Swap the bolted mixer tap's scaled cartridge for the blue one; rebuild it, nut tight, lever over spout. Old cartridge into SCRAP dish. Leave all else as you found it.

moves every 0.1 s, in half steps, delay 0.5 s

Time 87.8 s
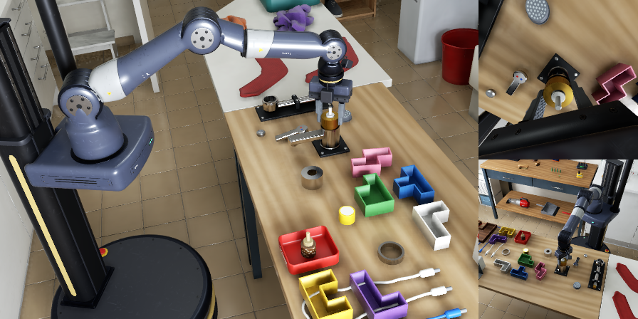C537 R543721569498600500582501442050e462639563

hold
R498498498500500500513
hold
hold
hold
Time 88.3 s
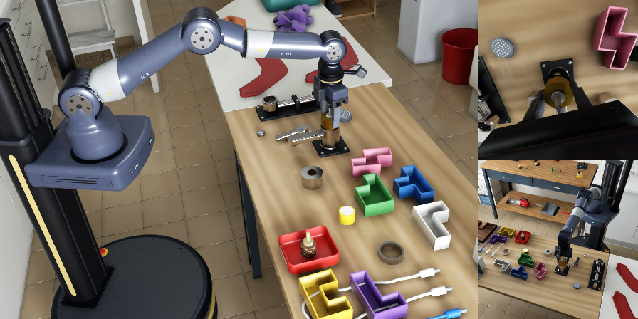C537 R543721569498600500536501407050e462639562

R498498500500492498500
R498498500500456498500
R498498498500416500500
R498498498500396500500
R498498498500390500500
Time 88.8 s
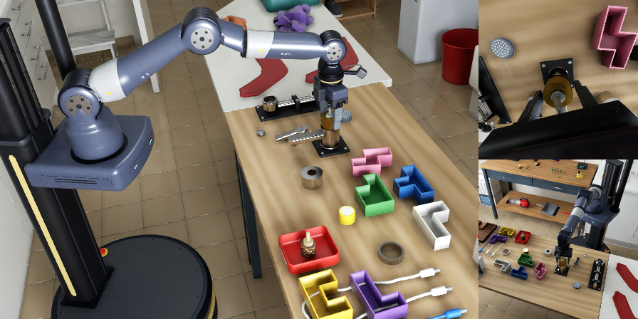C537 R543721568498600500536501407063e462639562

R498496498500388500500
R498498498500388500500
R498498498498388500500
R498498500498388500500
R498496500500390500500
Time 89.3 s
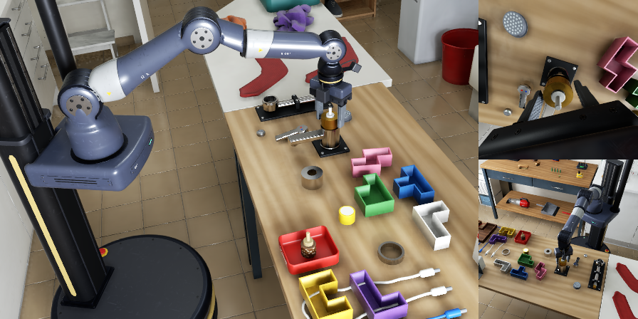C537 R543721568499600500583501445063e462638563

R498498498500390500500
R498498498500390500500
R498498498500388500500
R498498498500388500500
R498498498500388500500
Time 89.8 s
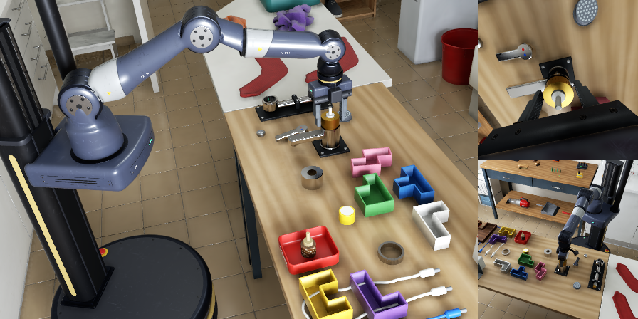C537 R543721568499600498589501545063e461638563

R498498498498388500500
R498498500498390500500
R498498500500390500500
R498498498500388500500
R498498498500388500500
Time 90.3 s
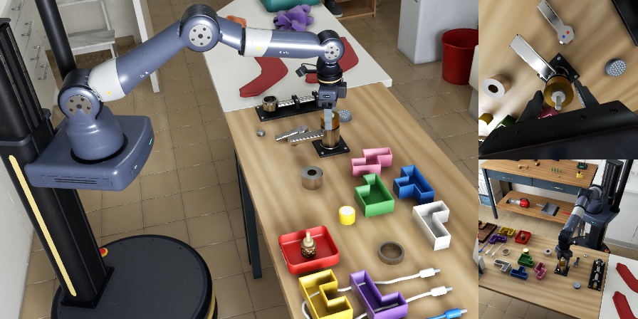C537 R543721568501600499506501600063e461637563

R498498500500390500500
R498498500500388500500
R498498498498388500500
R498498498498392500500
R498498498500402500500
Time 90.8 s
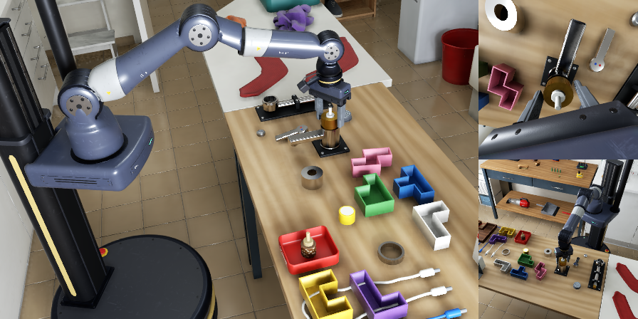C537 R543721568501600500412501547063e461637562

R498498498500440500500
R498498498500478500500
hold
R498498500500500498460
R498498498500500498460
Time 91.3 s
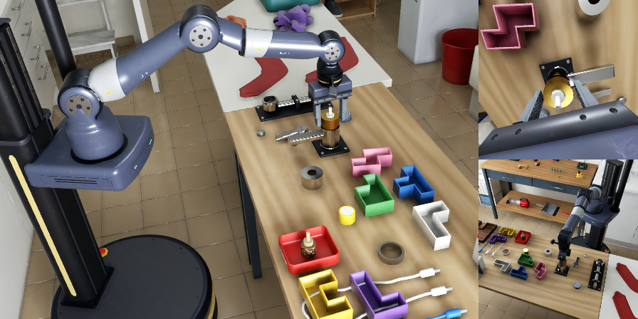C537 R543721569500600501409500458063e461638562

R496496498500500500460
R498498498500500500460
R498498498500500500490
R498498498500500500490
R498498498500500500490
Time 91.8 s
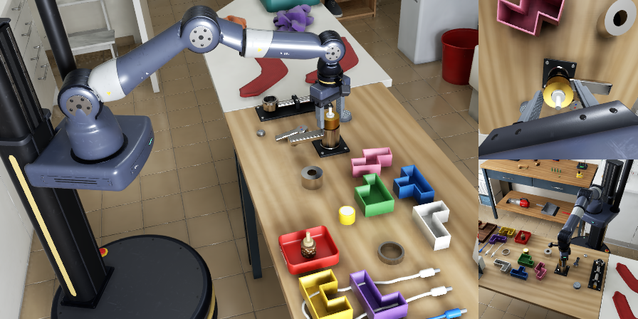C537 R543721569500600501419501442055e461637562

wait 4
R498498498500532500500
R498498498502566500500
R498498498502590500500
R498498498502604500500
R498498498502610500500
R498498498502612498500
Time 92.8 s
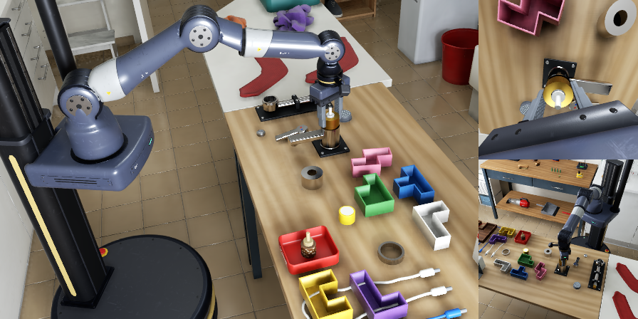C537 R543721569500600501414501449050e461637562

R498498498502612498500
R498498498500612498500
R498498498500610498500
R498498498500610498500
R498498498500612498500
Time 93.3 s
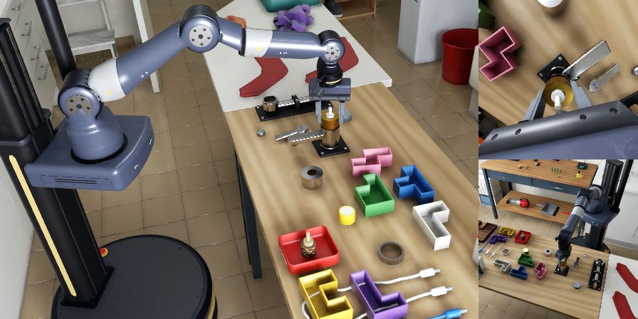C537 R543721569500600500409500541050e461637562

R498498498500612498500
R498498498500612498500
R498498498500610498500
R498498498500612498500
R496498498502612500500
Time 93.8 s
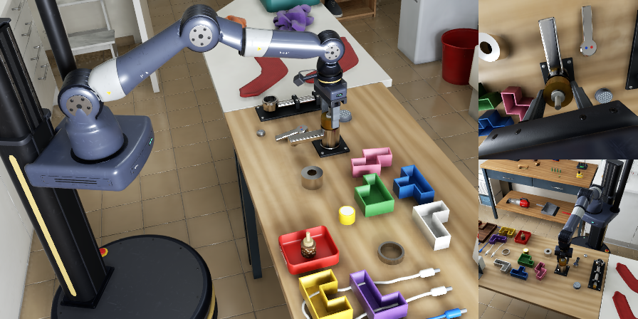C537 R543721568500600499489501599050e461637563

R496498498502612500500
R496498498502610498500
R498498498502598498500
R498498498502584498500
R498498498502576498500
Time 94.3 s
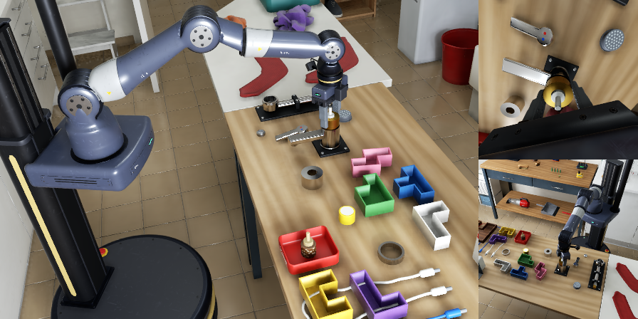C537 R543721568499600499586501551050e461638563

R498498498500572498500
R498498498500572498500
R498498500500568500500
R498498500502564500500
R498498498502560500500
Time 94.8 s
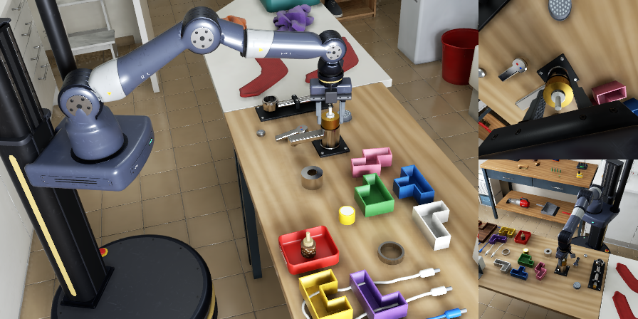C537 R543721568499600499597501478051e462639563

R496498498500556500500
R498498498500548500500
R498498500500528500500
R498498500500514500500
hold
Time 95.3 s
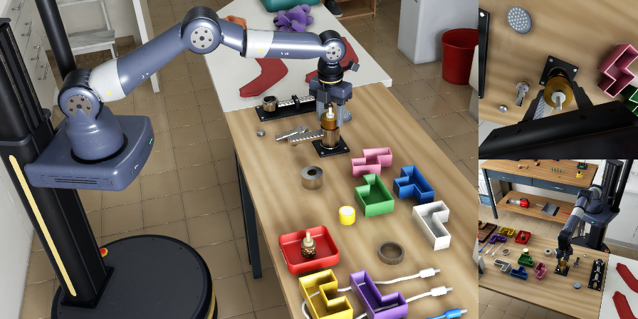C537 R543721568499600500569501428051e462638563

hold
hold
R498498498500506500522
hold
hold
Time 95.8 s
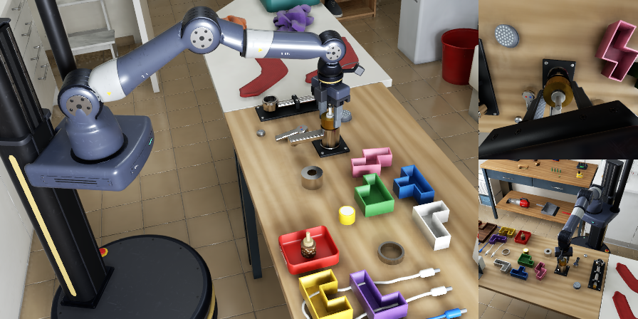C537 R543721568499600500554500416050e462638563

hold
hold
hold
R498490500
R498474500
R494460494500490498507
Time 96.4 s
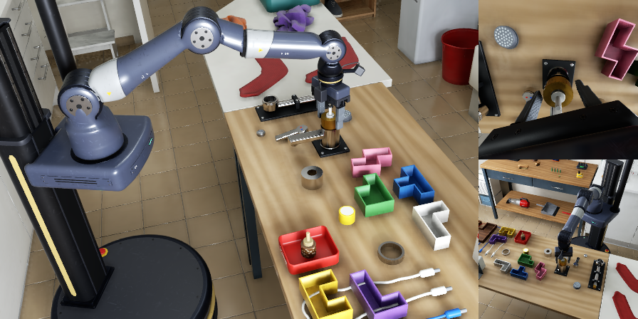C537 R543721568499600500552500414072e462639563

R491454485500472496500
R488460477495450492500
R486474471491426489500
R484486469487410489500
R486494469485404489500
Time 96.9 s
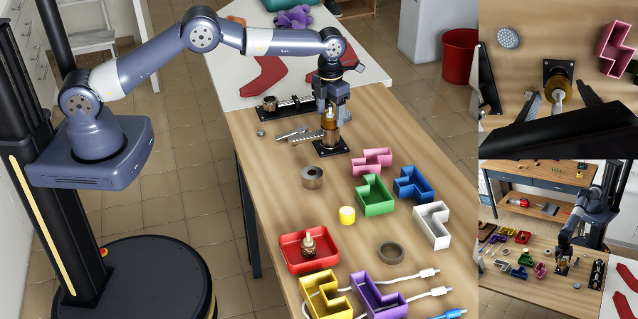C537 R542717568499600500554500416073e461636562

R486498471483402491500
R486500471479404492500
R486500471475404492500
R486500473473406494500
R488502473470406496500
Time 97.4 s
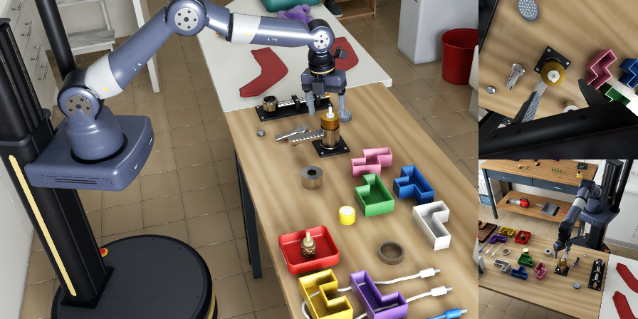C537 R539711561511599495595488471079e453622560

R488504471468406497500
R486504471466406499500
R486504473462408499500
R486506475460410501500
R488506473458412501500
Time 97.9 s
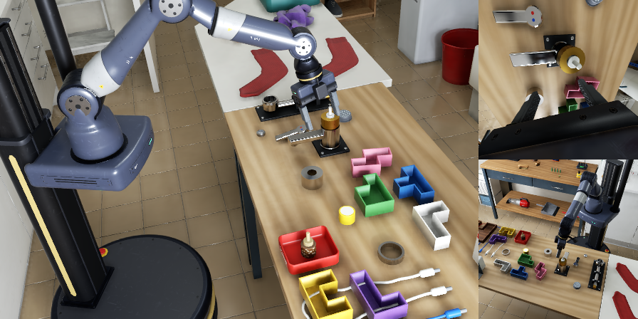C537 R536712553526596487575488565079e447614559

R488506473454412504500
R488506473450414504500
R488508475450416506500
R486510475448418506500
R488510475444418506500
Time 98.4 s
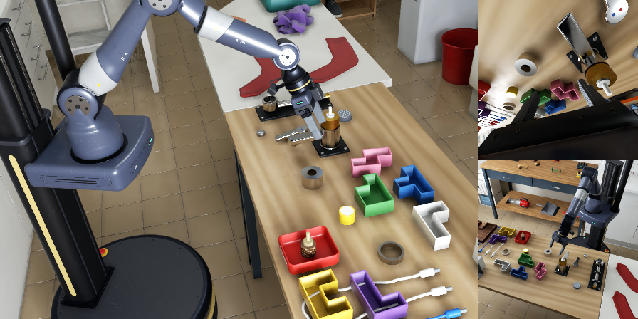C537 R533714547538591482507516598079e442609557

R488510475442420509500
R488510475441424511500
R488510477440428509500
R490510479441430511500
R490512479439432511500
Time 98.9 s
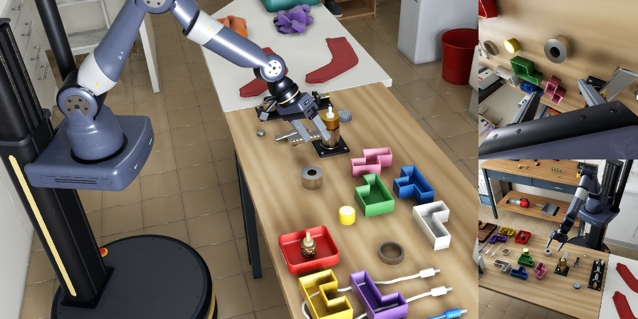C537 R530716540551583476438555556079e440607555

R492512479437434511500
R492514481433436513500
R492518481431436513500
R493524483431440513500
R491528485439450513500
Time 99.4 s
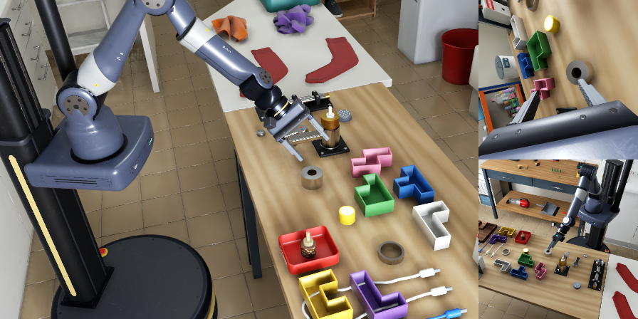C537 R527720533562572471423552463079e441608553

R495526490460468507500
R498520494482484503500
R498510498
hold
hold
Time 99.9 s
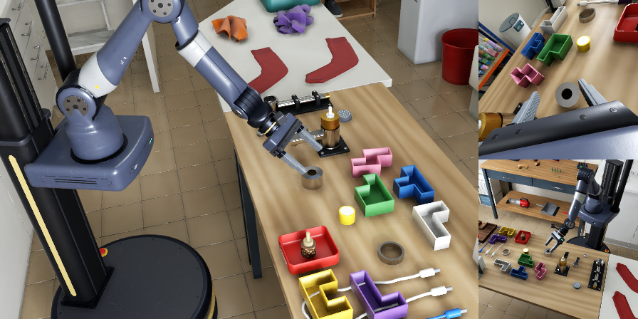C537 R526726529570563467452508413079e446613551

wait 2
R502510496
R506524496
R506532496
R504532498
R500526498
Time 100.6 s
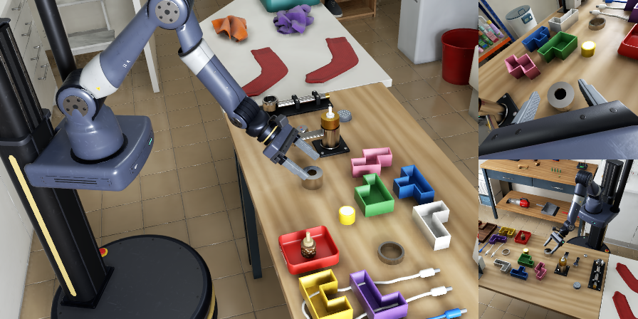C537 R525729528572561467458500409079e448615551

R498518500
hold
R498500500
R498498498500500500460
R498498498500500500460
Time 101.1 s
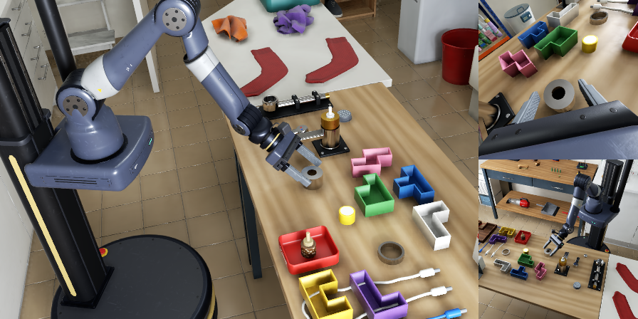C537 R527736528572561467458500409079e453622550

R498498498500500500460
R498498500500500498460
R498498500500500498460
R498498500500500500490
R498496500500500500490
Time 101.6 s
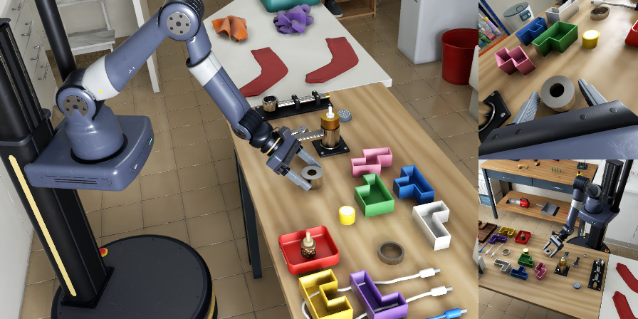C537 R527738527572561467458500409074e453623550

R498484500500500500490
R498468500
R500444506500498502500
R505424514502496504500
R510412527502494504500
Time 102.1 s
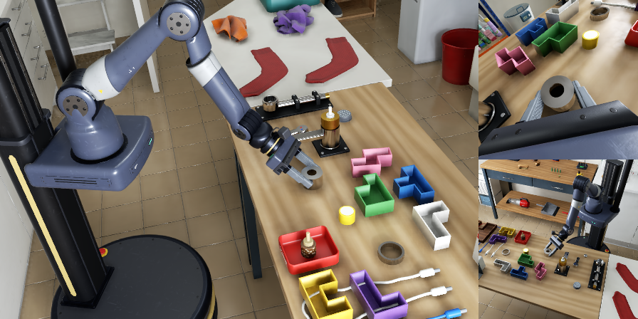C537 R527738528572561467458500409057e453623550

R515414541502494506500
R522424550502494506500
R526434556502492506500
R529442562502492506500
R532446570502492506500
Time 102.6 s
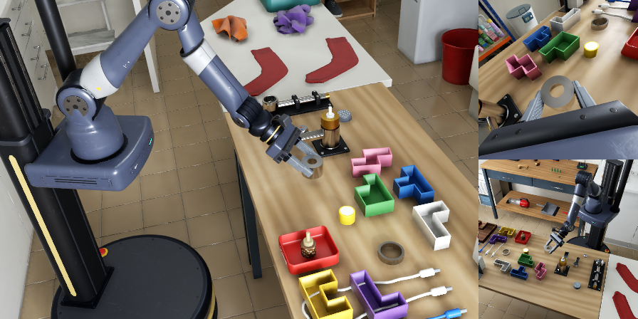C537 R528725530571563469460500409057e444611552

R534456578503492508500
R537462583503492508500
R534474578502492506500
R529488566502494504500
R520506547
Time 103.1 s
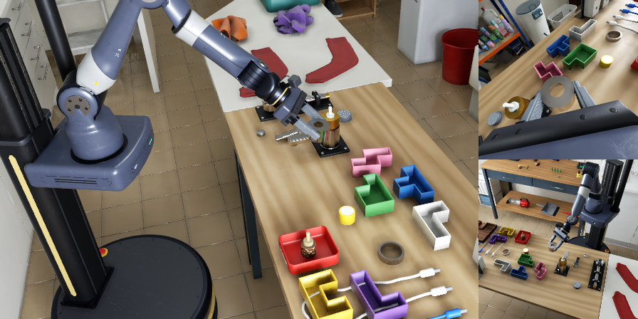C537 R536705547570567475466500406057e436603559

R512520527500498502500
R505530510
R500538502
R498536500
R498528498
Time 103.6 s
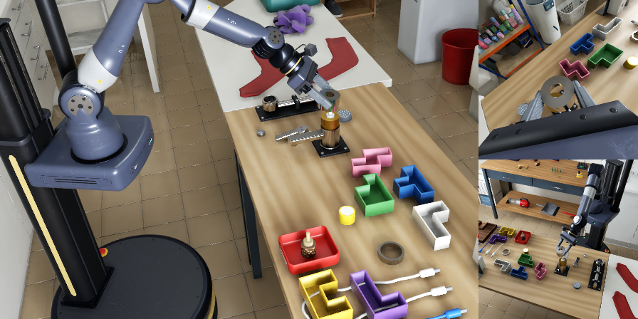C537 R545700565568571480472500404057e438606567

R496516498
hold
hold
hold
hold
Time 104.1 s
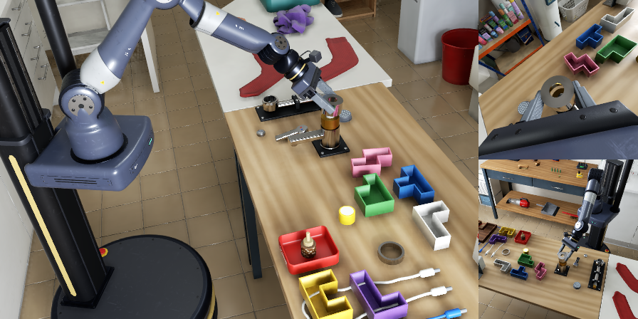C537 R546709568567572480472500404057e443611568

R498502498
R498506498
R498506498
R494502500
R492500501
R492500501
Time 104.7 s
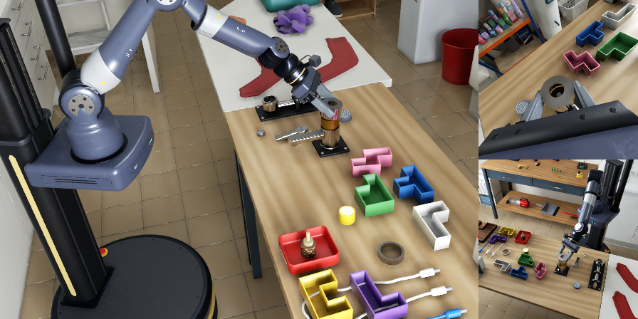C537 R546711568567572480472500404057e444611568

R492502499498500494500
R492504499497500488500
R494504498495500484500
R496502498495500484500
R496502500497500488500
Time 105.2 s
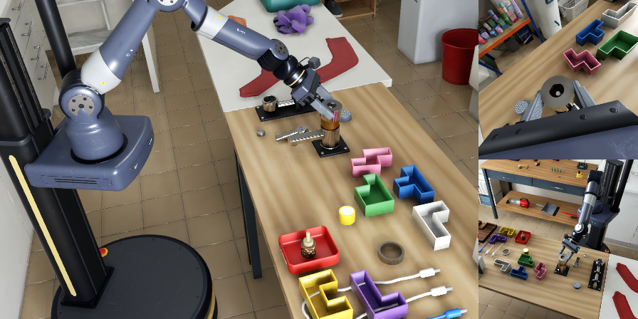C537 R545712568568571480472500404057e444611568

hold
R498498498
hold
R498498498
R498508498
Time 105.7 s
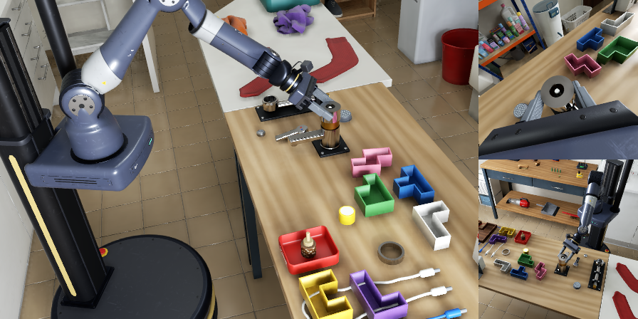C537 R545713568576561478472500404057e445613570

R498518498
R498524498
R498524498
R498522500
R498518500
R498518498
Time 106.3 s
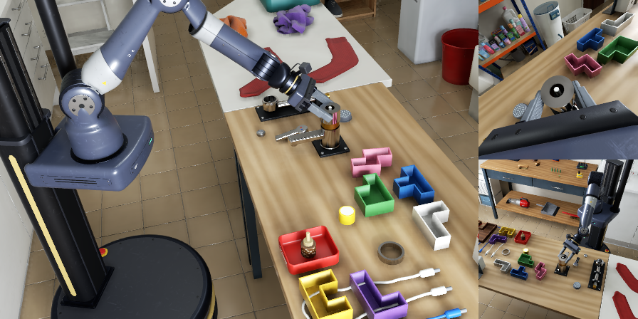C537 R545715568576561478472500404057e446614570

R498526498
R498530498
R498536498
hold
hold
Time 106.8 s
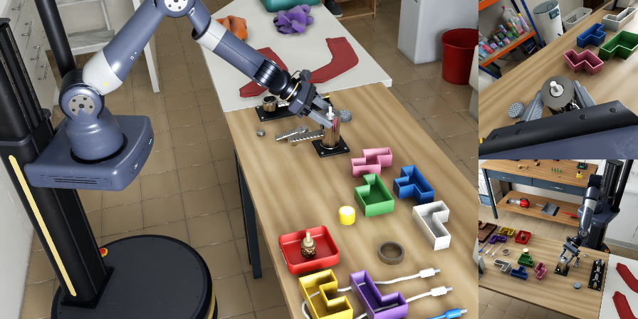C537 R545719568577560478472500404057e448617571

R498528498
R498520498
R498510498
R498504498
R498500498
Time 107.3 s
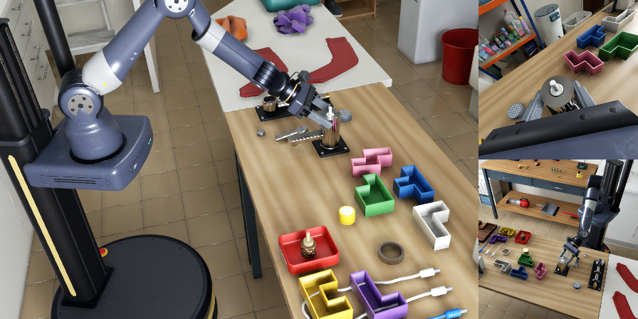C537 R545719568578558477472500404057e448617571

R498496498
hold
hold
R498498498
R498500498500500502522
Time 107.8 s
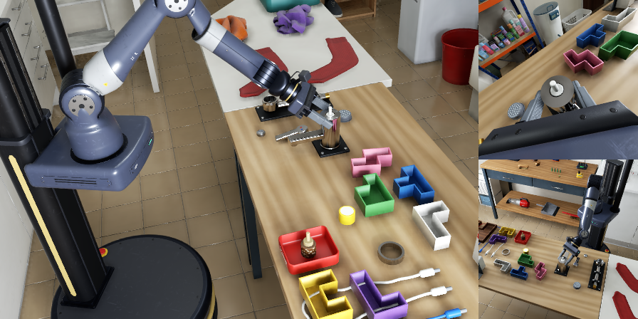C537 R545719568577560478472500404057e448617571

hold
hold
hold
hold
hold
R498496498
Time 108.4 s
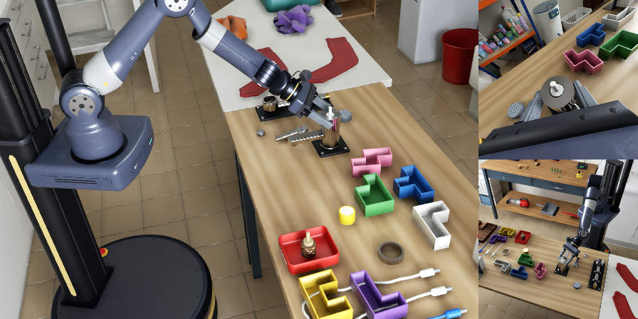C537 R545719568576561478472500404069e448617570

R498484498
R496468500
R494456500
R490456505
R477468516502498498500
R458486531502496496483
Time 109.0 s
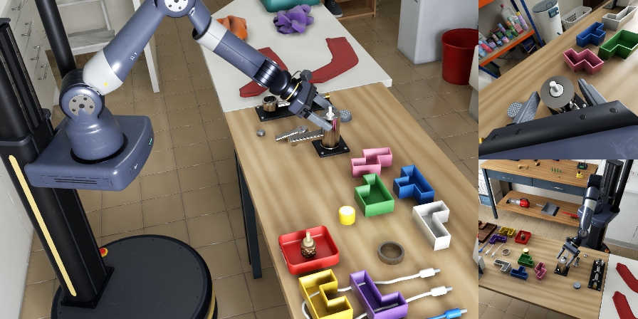C537 R545718568576561478472500404079e447616570

R441510545504494496500
R432532551506494494500
R434550551506492494500
R443560547506492496500
R458562533504494496500
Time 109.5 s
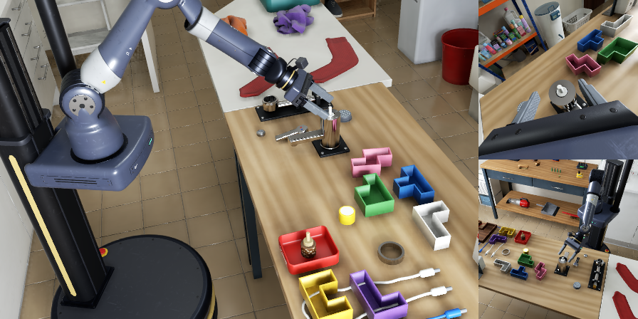C537 R540710572577560479473501404075e441609571

R473558518504496496500
R489542507
R494528502
hold
R498502498
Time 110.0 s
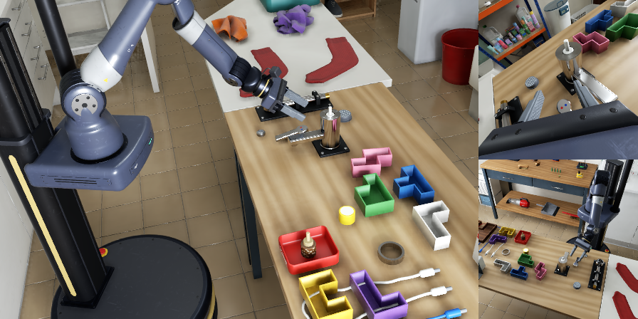C537 R524723584581557487480506402062e442613579

hold
hold
hold
R506510496
R512522495498500500500
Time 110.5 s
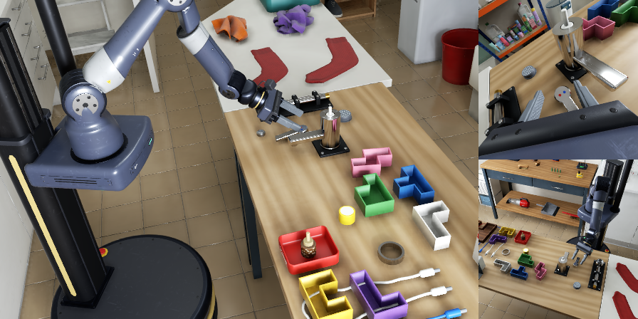C537 R523730585581557488481507402062e445617581

R512530495
R508530497
R502526498
R498518498
R498510498
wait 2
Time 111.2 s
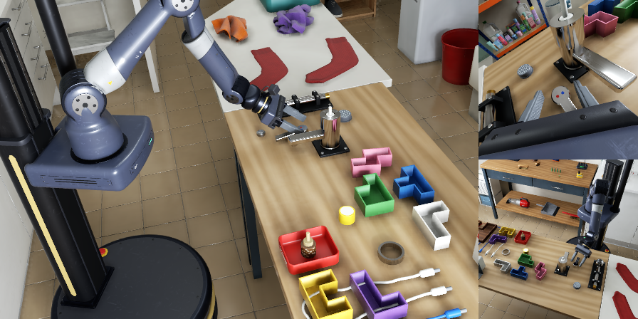C537 R525736585581557487480506402062e449623582

R498498498500500502460
R498498498500500502460
R498498498500500500460
R498498498500500500460
R498498500500500500460
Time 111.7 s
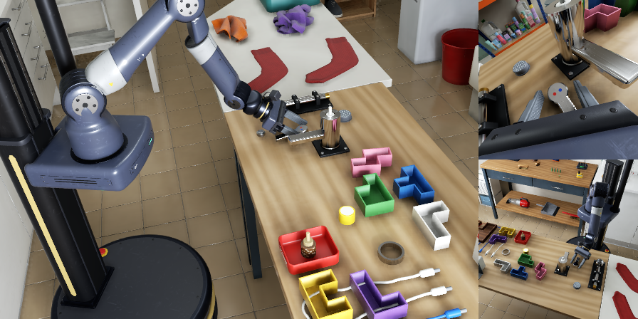C537 R526739585581557487480506402062e451625582

hold
R498496498
R498482498
R498462498
R500438494500498504500
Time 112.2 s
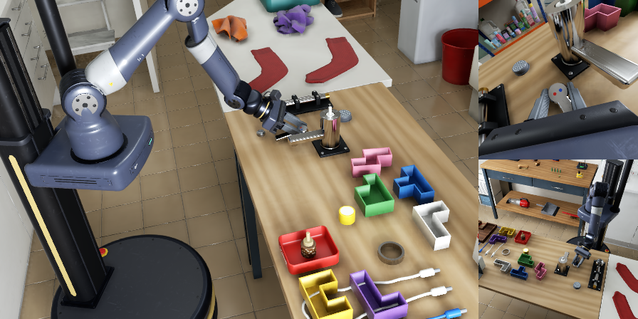C537 R525739585581558487480506402037e450625582

R505416490501498508500
R515406483499498512500
R522408476497498514500
R526420472497498512500
R528434472499498510500
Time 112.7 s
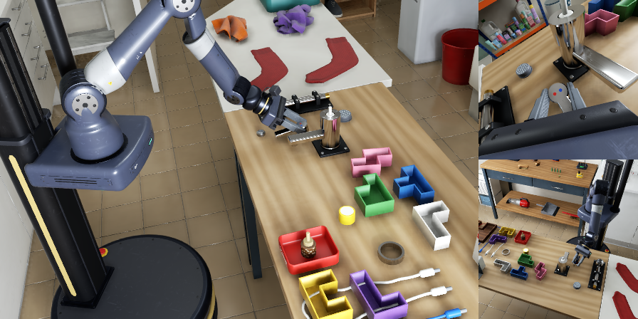C537 R526732584580558488481506402037e447619581

R530444472499498510500
R536450467499498510500
R539456463499498510500
R539468463499498508500
R536486467498496504500
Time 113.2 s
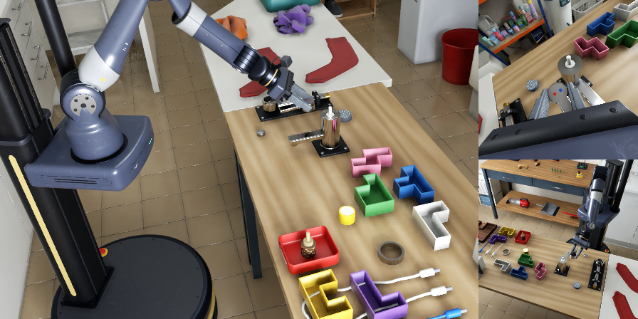C537 R533708578573567488482502402037e436605572

R526504476498498502500
R511514487
R502514496
hold
hold
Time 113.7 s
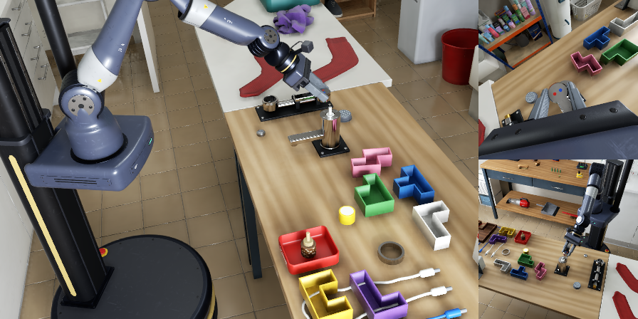C537 R543700570569572489484500401037e437604566

hold
R498508498498500500500
R500516498496498498500
R500522498
R498522498
